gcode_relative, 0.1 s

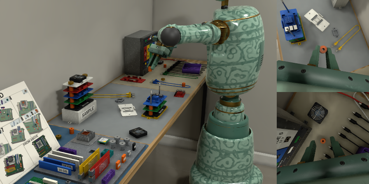R 513 -284 90, 28 -26 -93, -69 -72 -1, 41. L 389 350 184, 26 52 -81, 89 -45 0, 18. Base. Camera -250 2050 698, 36 -87 -34, -92 -39 1

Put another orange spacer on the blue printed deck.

T2 G91 G1 X-10.0 Y22.7 Z0.1 A-0.2 B0.1 C3.1 S13.8
